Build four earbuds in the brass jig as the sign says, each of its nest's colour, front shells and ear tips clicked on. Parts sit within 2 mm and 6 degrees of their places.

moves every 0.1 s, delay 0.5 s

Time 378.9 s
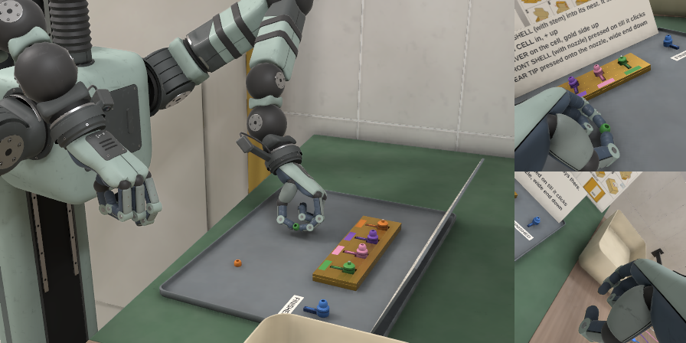C522 R460598445500600500583500444010t514523590i514556592m506536562r492534555e375555458 L516636518479585453409501542003t514474590i515453592m506464560r492466554e518555605

L500502501
L499503501
L499502501
hold
hold
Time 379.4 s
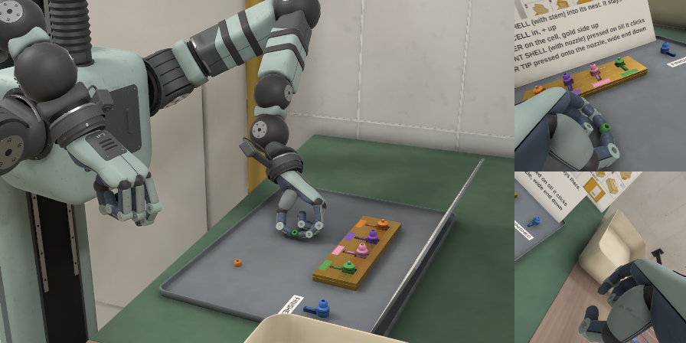C522 R460598445500600500583500444010t514523590i514556592m506536562r492534555e375555458 L516638516476581447409500542003t514474590i515453592m506464560r492466554e521561608

L499501501500501500500
L499501500500502500500t500499500i500501500
Lt500501500i500499500
hold
Lt500502500i500498500
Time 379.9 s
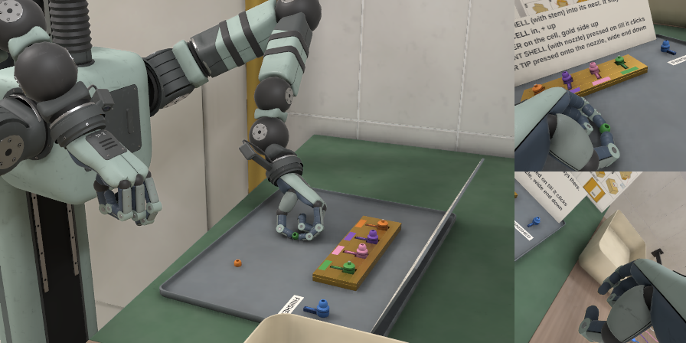C522 R460598445500600500583500444010t514523590i514556592m506536562r492534555e375555458 L516639516476581446409501542003t515474590i515453592m506464560r491466554e521561607

L500500501t500502500i500498500
L500498501t499506500i499495500
L500495501t500505500i499493500m500500501r500500501
L499495500503500499500t500502500m500500502r500500502
L499496500507500497500t500498500
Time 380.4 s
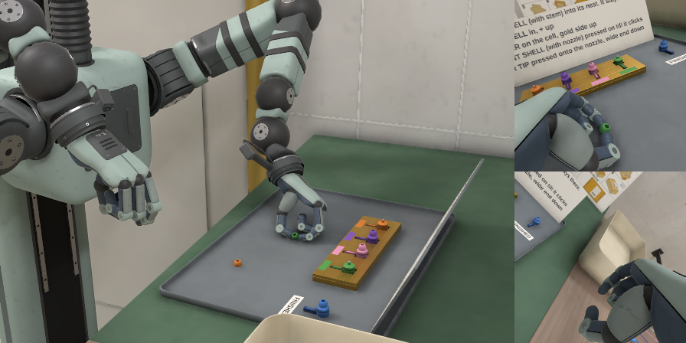C522 R460598445500600500583500444010t514523590i514556592m506536562r492534555e375555458 L516639516475581447410501543004t515474590i515452592m506464560r492466553e522562608

L499496500511500495500
L499496500514500493500m500500501
L499497500515500493500
L500497501516499493500
L500497501516499492500
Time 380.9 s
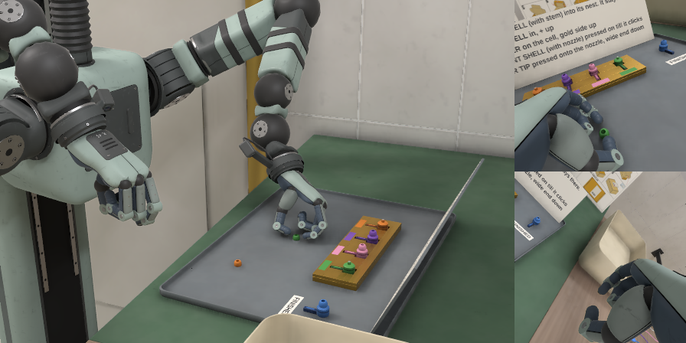C522 R461598445500600500583500444010t514523590i514556592m506536562r492534555e375555458 L516638516476583450410500543012t514479590i514445592m506464561r492466555e521560607

L499497500516499493500
L499498500515500493500
L500498500513500494500
L500499501511500495500
L500499501507500497500
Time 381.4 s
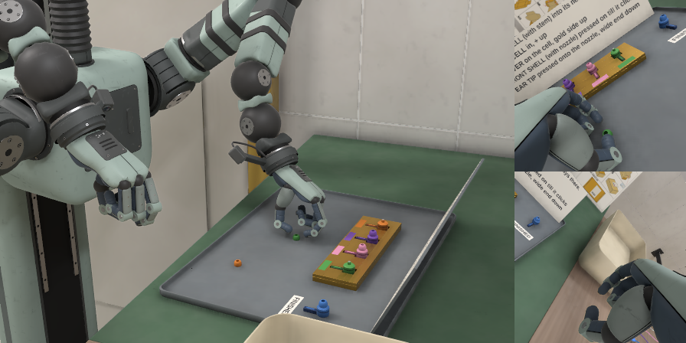C522 R460598445500600500583500444010t514523590i514556592m506536562r492534555e375555458 L516637517488596474410500543010t514477590i514444592m506464562r491466555e512548593

L500499501504500499500
hold
hold
L499501501t500499500i500502499
L499503502
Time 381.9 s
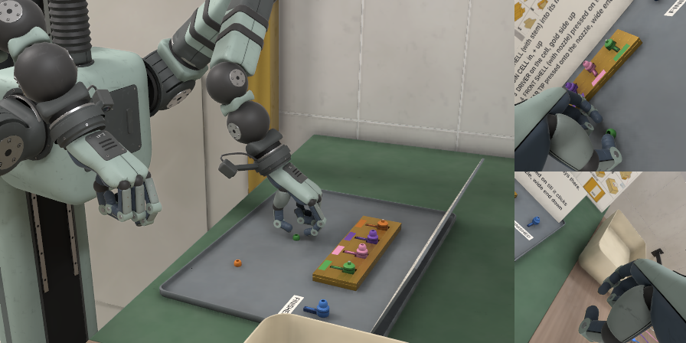C522 R460598445500600500583500444010t514523590i514556592m506536562r492534555e375555458 L516637517499600498409500542010t514477590i514444592m506464562r491466555e501543578

L499505502m500500499r500500499
L499505501t500498500i500502500m499500500r500500501
L500504501t500499500i500501500r500500499
Li500501500m500500499
Lt500499500m500500501r500500501
Li500501500m500499500r500499500
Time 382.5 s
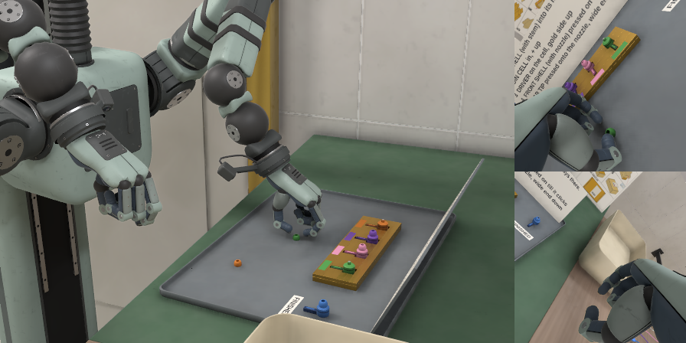C522 R460598445500600500583500444010t514523590i514556592m506536562r492534555e375555458 L516637517500600500409499542009t514476590i515445591m506464562r491466555e500543576

Lm500500501r500500501
Lt500496500i500504500
Lt500499500i500501500
Li500501500m500500499r500500498
Lt500499500i500502500m500499500r501500500
Lt500501500i500501500r501500500
Lt500499499i500502499m500500499r500500499
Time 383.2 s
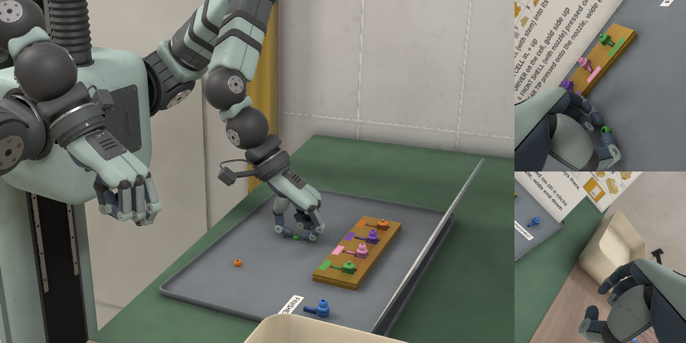C522 R460598445500600500583500444010t514523590i514556592m506536562r492534555e375555458 L516639517500600500409499542007t514475590i515447591m505464562r491466555e500544576

Lt500498500i500501500m500500501r499500500
Lt500499500i500501500m500501500
Lm500500501r500500501
Lt500497500i500502500
Lt500499500m500499500
Li500501500
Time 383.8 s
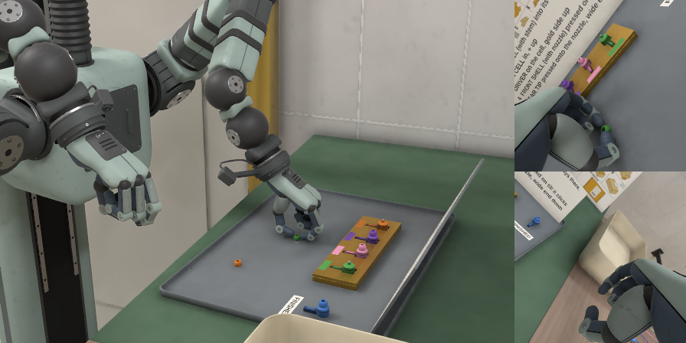C522 R460598445500600500583500444010t514523590i514556592m506536562r492534555e375555458 L516639517500600500409499542004t514473590i515450591m505463562r492466555e500544576

Lt500499499i500501499
Lm500500499r500500499
Li500501499m500500498r500500498
hold
L499498501m500500498
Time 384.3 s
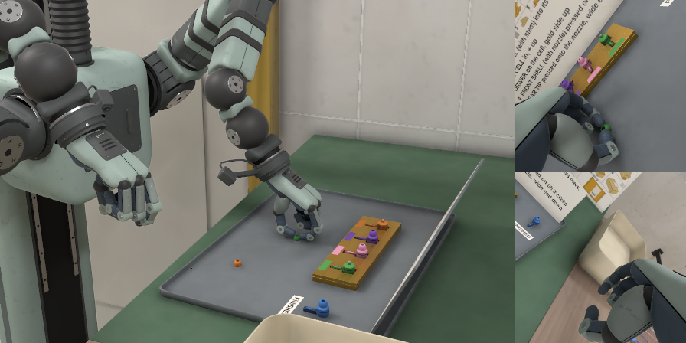C522 R460598445500600500583500444010t514523590i514556592m506536562r492534555e375555458 L516639517500600500409499542001t514471590i515451592m505464562r492466555e500544576

L499497501r500500499
L500496501
L500495502
L500493502
hold
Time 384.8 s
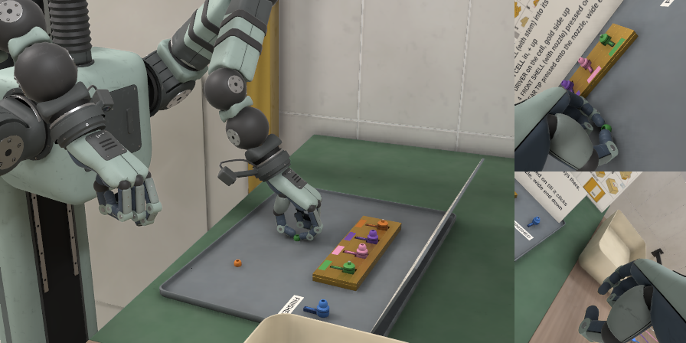C522 R460598445500600500583500444010t514523590i514556592m506536562r492534555e375555458 L516639517500600500409499542001t514471590i515451591m505463560r492466554e500544576

hold
L500499500
hold
L500499500
L504496493499501499500
